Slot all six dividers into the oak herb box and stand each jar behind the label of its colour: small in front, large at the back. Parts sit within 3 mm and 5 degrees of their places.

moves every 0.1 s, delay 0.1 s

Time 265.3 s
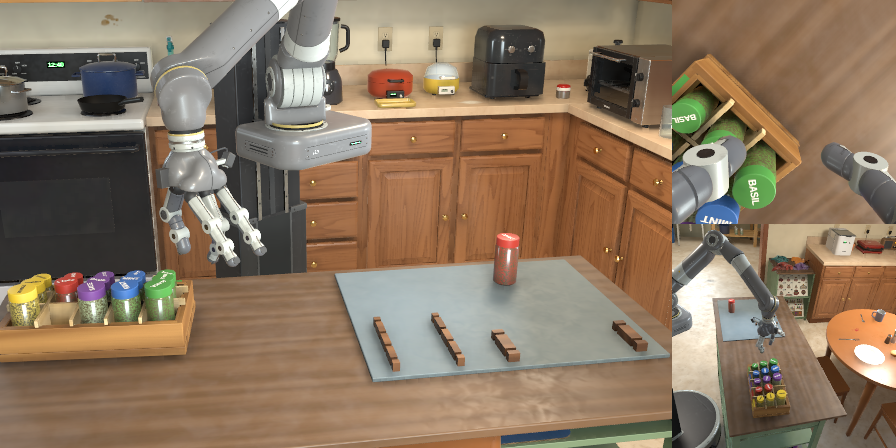C520 R443627550504600496577494436055t500460676i530624657m500538678r470624657e495507618

R564501523501500500500e534488531
R563501522e529489532
R562501522e525490532
R562501522e524492532
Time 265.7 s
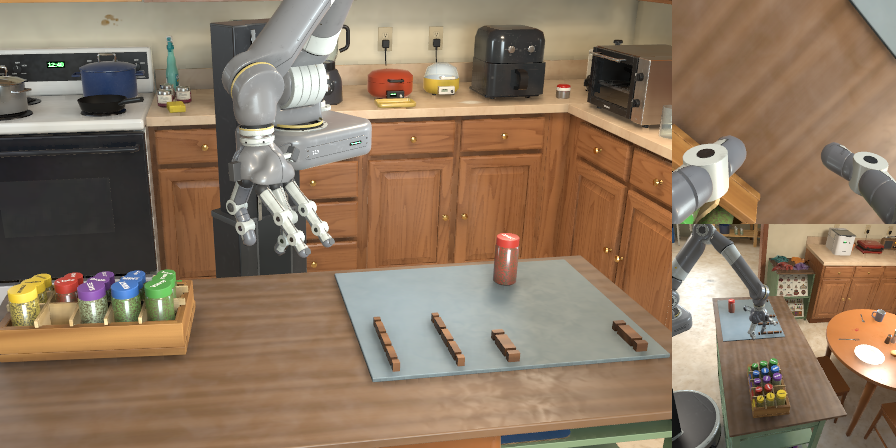C520 R471627561504600496577494436055t500460676i530624657m500538678r470624657e509501633

R563500522
R563501522501500500500
R562501522e521498530
R562501522e521500529
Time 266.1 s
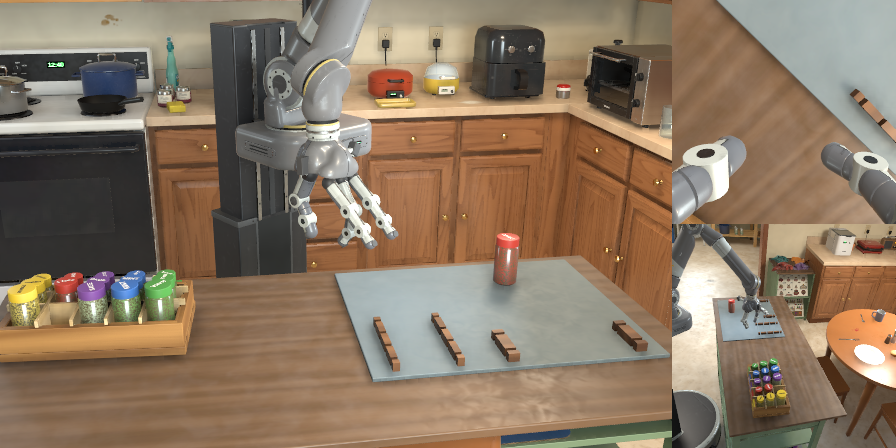C520 R499627571504600496577495436055t500460676i530624657m500538678r470624657e519497648

R563501523e520502528
R562501522e519504527
R562501522e518505526
R562501522e518507525
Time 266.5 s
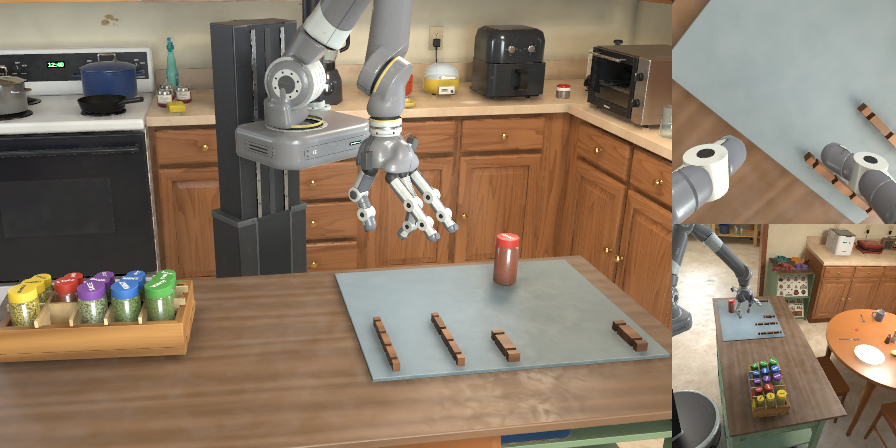C520 R527628581503600496577495436055t500460676i530624657m500538678r470624657e528498662

R562501522e519509524
R563501522e519511522
R563502522e520513520
R561503521e520516518
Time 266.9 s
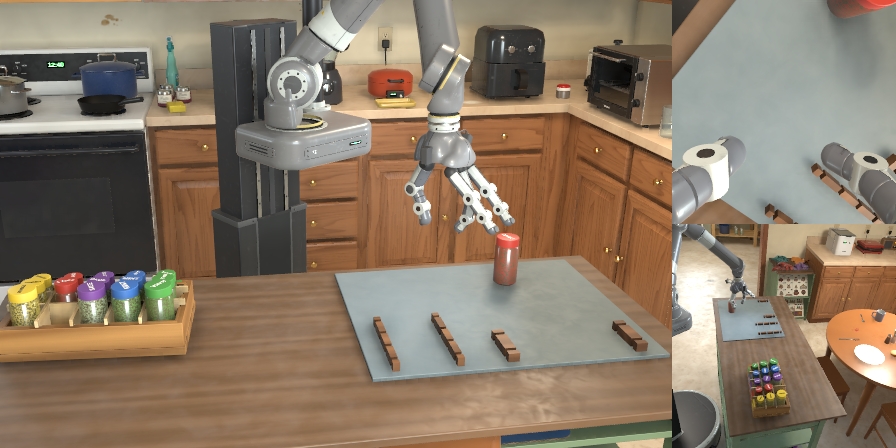C520 R555628591503600497577495436055t500460676i530624657m500538678r470624657e537502673

R558505520
R549506518
R537506513
R523506508
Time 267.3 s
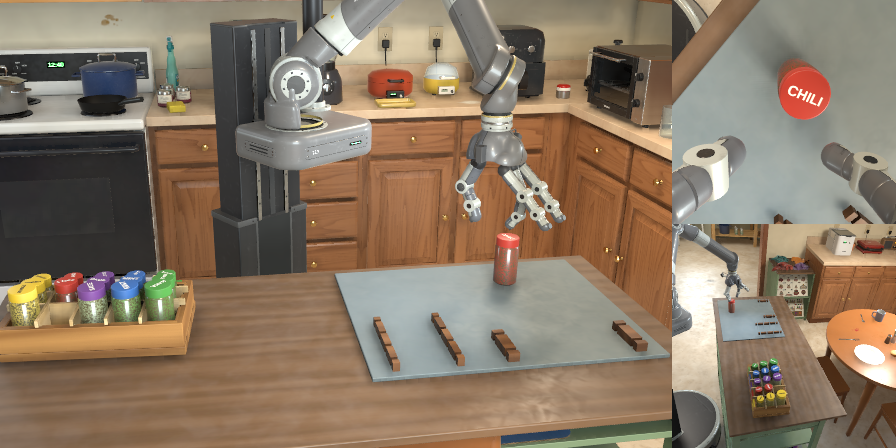C520 R580630600503600497577496436055t500460676i530624657m500538678r470624657e546510681

R513507504
R506505502
hold
hold
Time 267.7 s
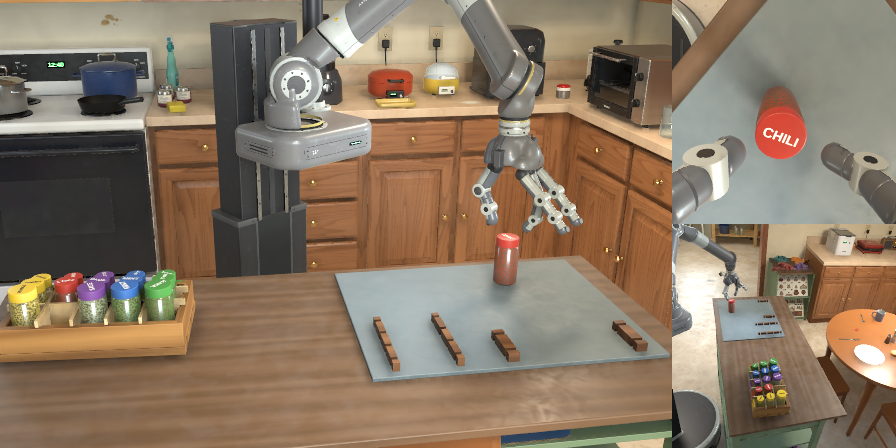C520 R588633603503600497577495436055t500460676i530624657m500538678r470624657e549513682

hold
hold
R499511500
R499521500e510512497
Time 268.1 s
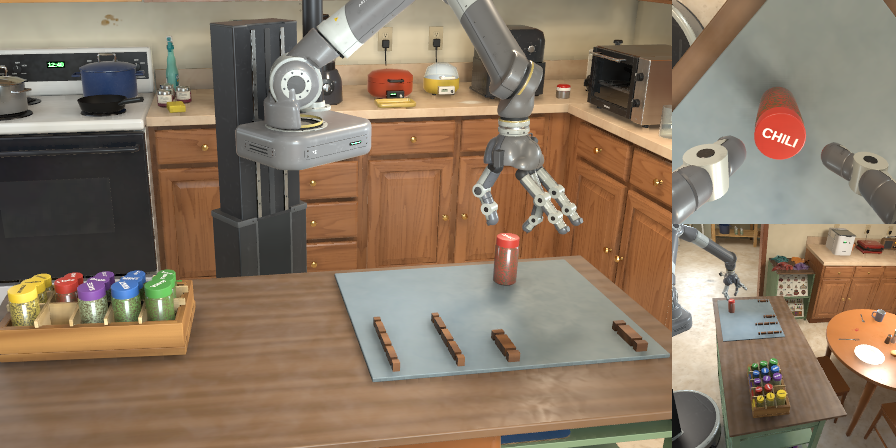C520 R588633603504600497577495436055t500460676i530624657m500538678r470624657e548513682

R500522499
R500516499500500500500
R499508500
R499502500500500500500
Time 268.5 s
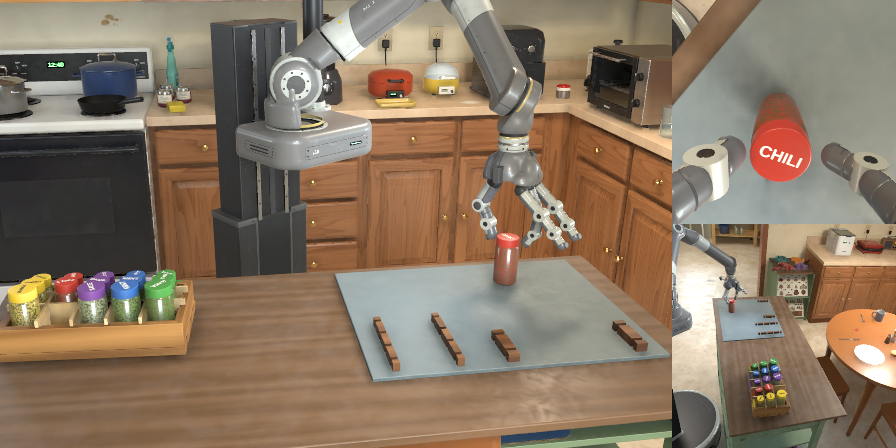C520 R588641603503600497577496436055t500460676i530624657m500538678r470624657e552517680

hold
hold
Rt500504500m500496500
Rt500505500m500495500
Rt500505500m500495500
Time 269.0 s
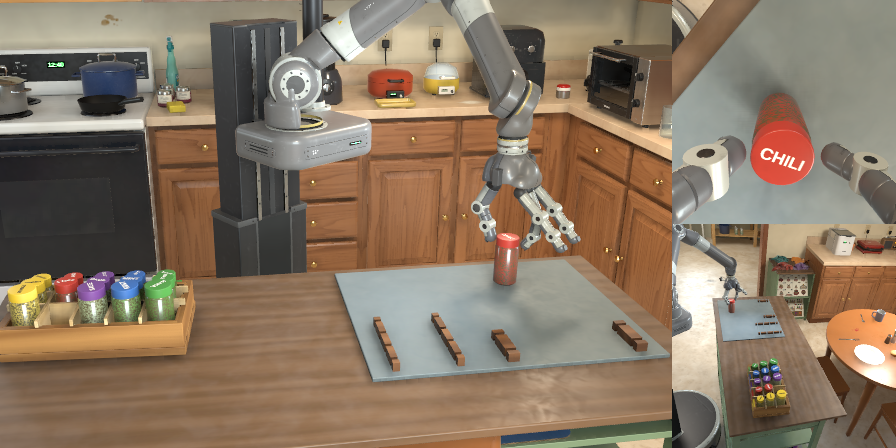C520 R587642603503600497577496436054t500460676i530624657m500538678r470624657e552517680

Rt500505500m500495500
Rt500505500m500495500
Rt500505500m500495500
Rt500501500m500499500
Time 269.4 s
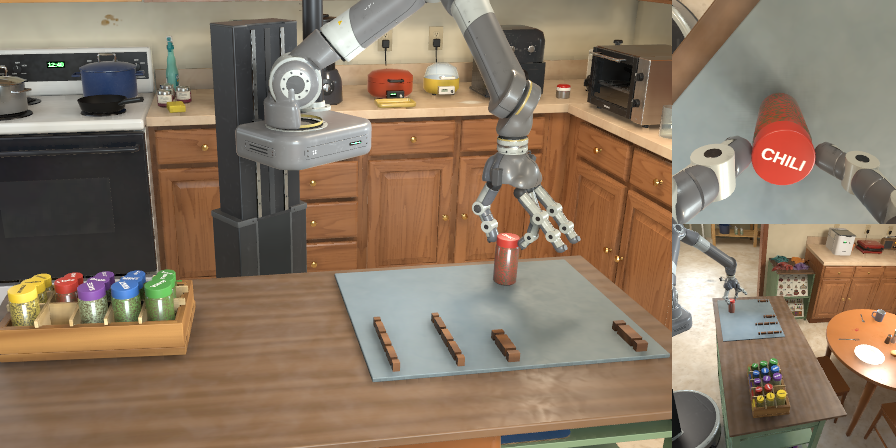C520 R587642603503600497577496436042t500466676i530624657m500532678r470624657e552517680

Rt500506498i500497503m500490497r500497503
Rt500512496i500493506m500481494r500493506
Rt500516495i500493506m500476492r500493506
R500498500i500492506r500492506
R500490500t500516496i500492506m500476492r500492506
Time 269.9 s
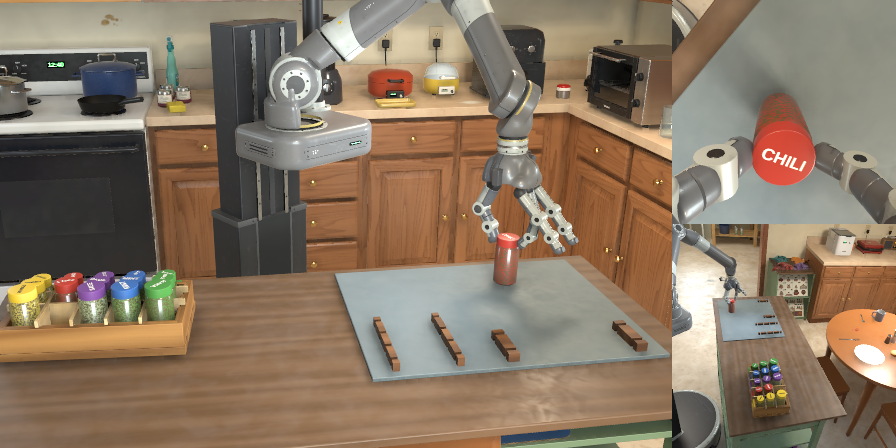C520 R587642603503600497577496436039t500467675i530619662m500530678r470619662e552517680

R499481500i500492506r500492506
R493472498i500492505r500492505
R485467495i500492505r500492505
R468470490i500492505r500492505e480479499
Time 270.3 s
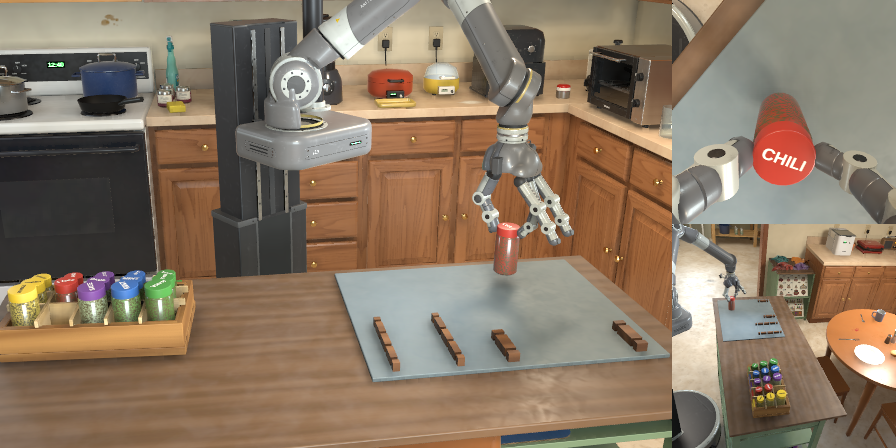C520 R586634603503600497577495436039t500468676i530610668m500530678r470610668e549513681

R452475485i500492505r500492505e476477495
R442481481i500493504r500492504e474477489
R438485479e474479486
R436489479e475482484
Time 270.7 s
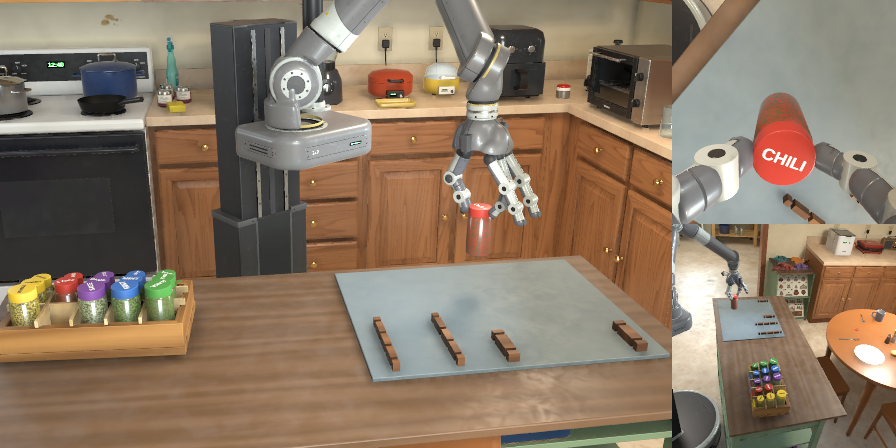C520 R567623596504600497577495436039t500468676i530601674m500530678r470600674e538503679

R437492480i500498501r500497501e477485483
R436494480e478488481
R436494480e479490480
R436494479e480492480
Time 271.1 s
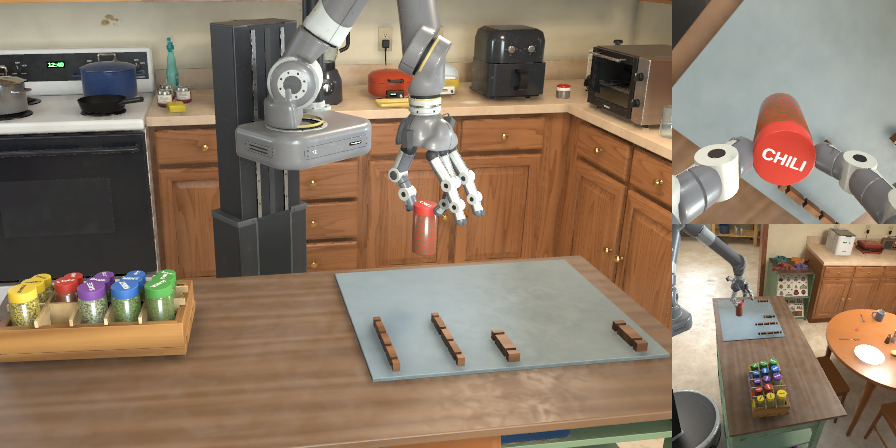C520 R539619587504600497577495436039t500468676i530598675m500530678r470596676e527495671

R437495479e481494479
R437495480e482496477
R437494480e483498477
R437494480e484500475
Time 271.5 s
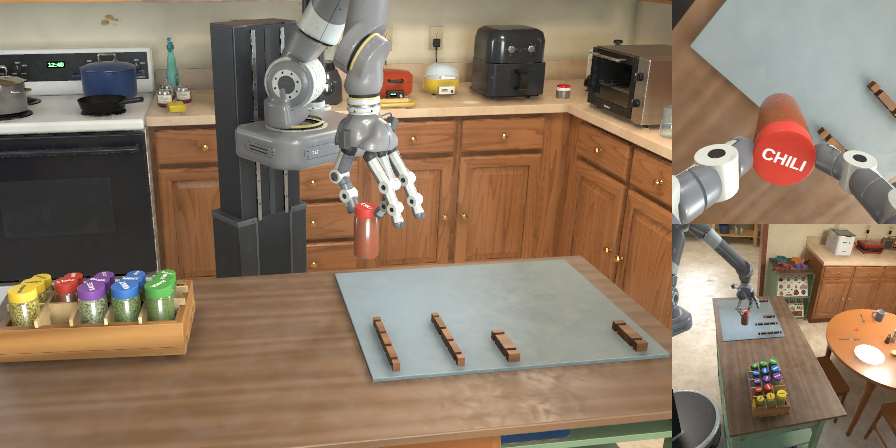C520 R511617578504600497577495436039t500468676i530598676m500530678r470595676e518492661

R437495480e484502473
R437495480e484504471
R436494479e483506470
R437494480e481508469
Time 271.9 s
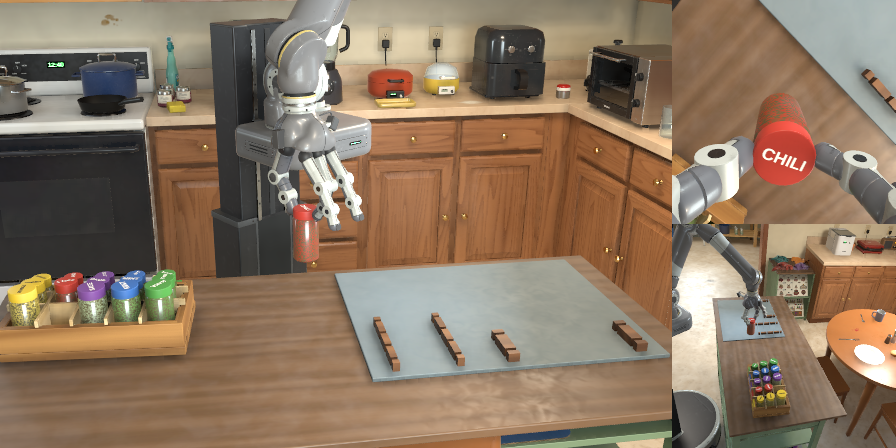C520 R482615568504600497577495436039t500468676i530598676m500530678r470595676e510493648

R436494480e480510468
R437494480e477512467
R436495480e474513467
R437495480e472515468
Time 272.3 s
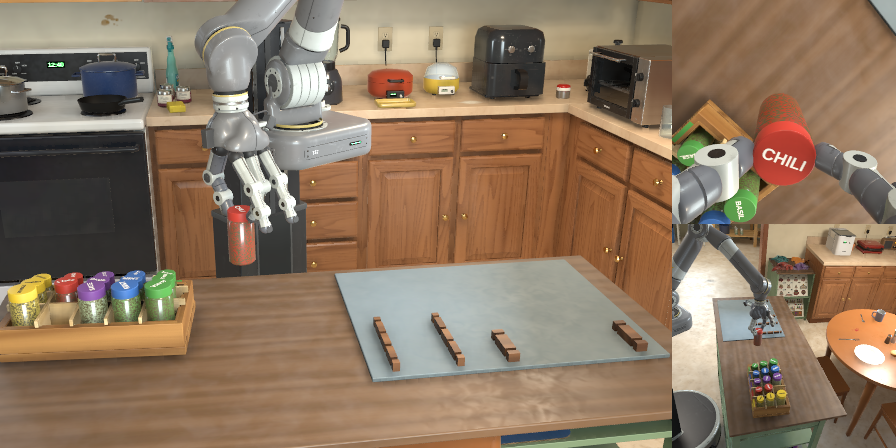C520 R454612559504600498577496436039t500468676i530598676m500530678r470595676e501498633

R437494480e469517469
R437494480e466519470
R436495480e463521471
R436496480e459524473
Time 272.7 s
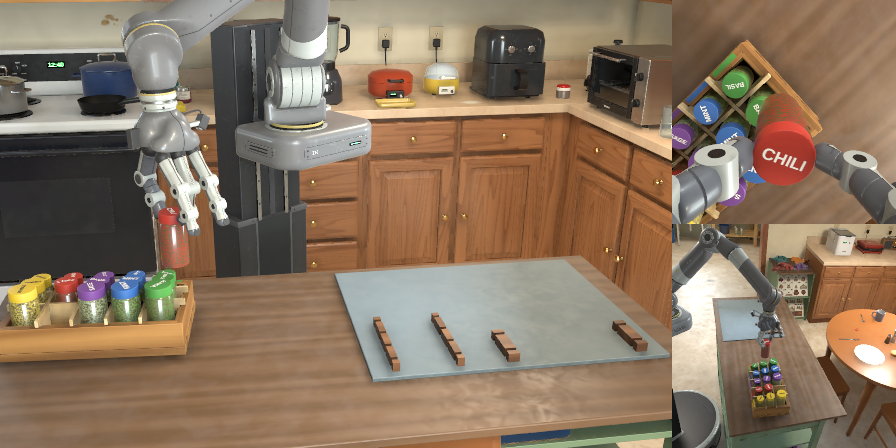C520 R426610550504600498577496436039t500468676i530598676m500530678r470595676e486506618

R437496480e456526476
R439497481e455528479
R444499482
R456502485
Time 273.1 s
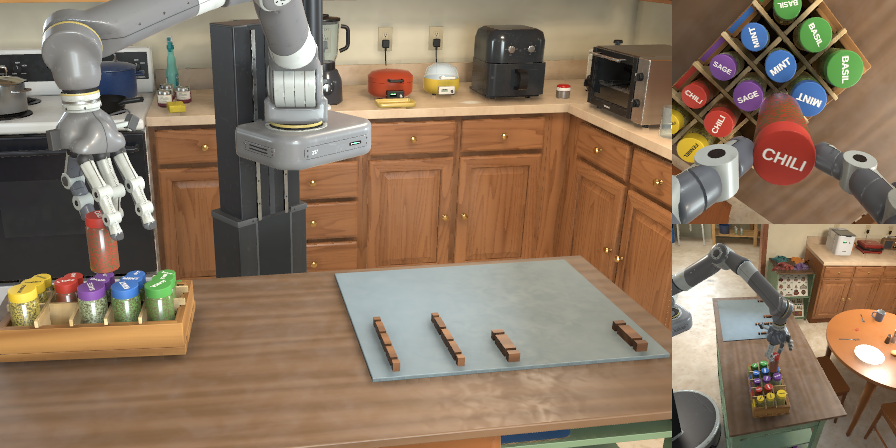C520 R397608541504600498577496436039t500468676i530598676m500530678r470595676e466518606

R468503489
R482504494
R492504497
R497502498
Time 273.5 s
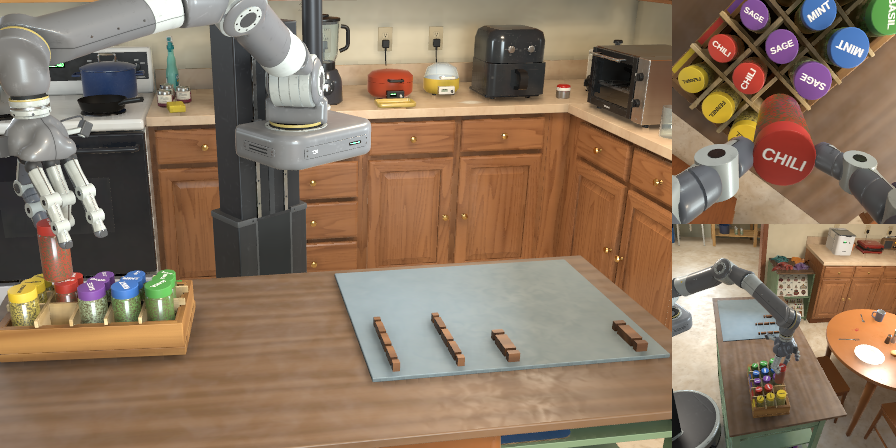C520 R382610536504600498577496436039t500468676i530598676m500530678r470595676e452528603

R500500499
hold
hold
hold
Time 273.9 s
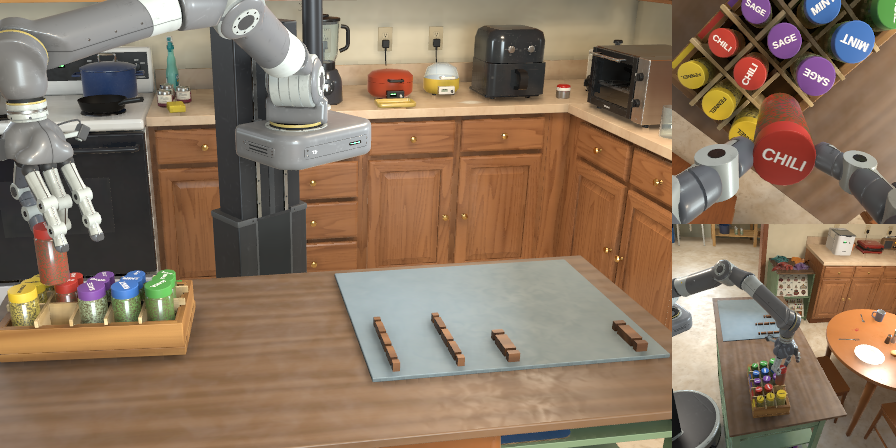C520 R381611535503600497577496436039t500468676i530598676m500530678r470595676e452528602

hold
R500505501
R500511501499500500500
R500519500
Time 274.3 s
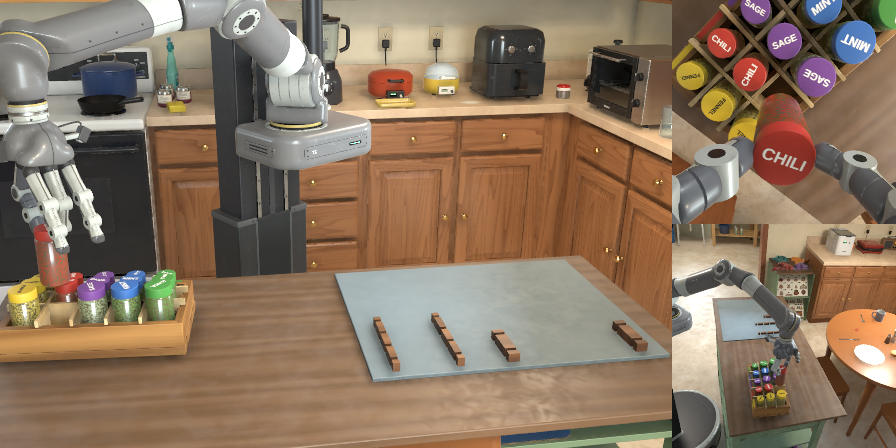C520 R381613535503600497577495436039t500468676i530598676m500530678r470595676e452528602

R500525500
R500525500
R500520500e502510494
R500517501
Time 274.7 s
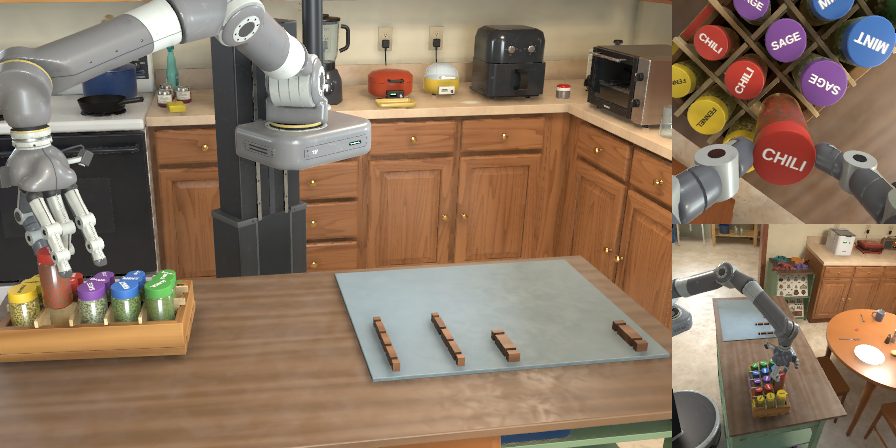C520 R381623535504600496577495436039t500468676i530598676m500530678r470595676e452531601

R500517501
R500520501
R500524500
R500522500
